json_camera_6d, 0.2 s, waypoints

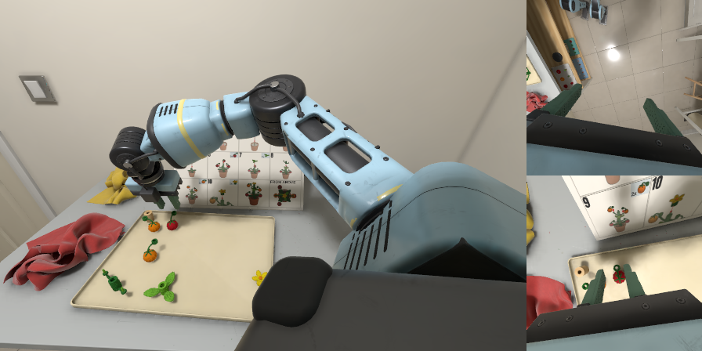R -263 80 601, 1 64 77, 100 1 -3, 33. L -414 173 -178, 0 85 53, -50 46 -74, 110. Base. Head -60 32. Camera 464, 0 -85 -53
{"right": {"position": [-0.263, 0.080, 0.601], "rotation": [0.029, -0.766, 0.642, 0.999, 0.014, -0.029], "gripper": 0.033}, "left": {"position": [-0.414, 0.173, -0.178], "rotation": [0.867, 0.267, -0.422, -0.499, 0.458, -0.736], "gripper": 0.110}, "base": [0.000, 0.000, 0.000], "head": [-1.048, 0.557]}

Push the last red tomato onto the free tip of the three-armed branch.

{"right": {"position": [-0.261, 0.083, 0.604], "rotation": [0.034, -0.766, 0.641, 0.999, 0.016, -0.033], "gripper": 0.033}, "left": {"position": [-0.414, 0.173, -0.178], "rotation": [0.867, 0.266, -0.422, -0.499, 0.459, -0.735], "gripper": 0.110}, "base": [0.000, 0.000, 0.000], "head": [-1.048, 0.557]}
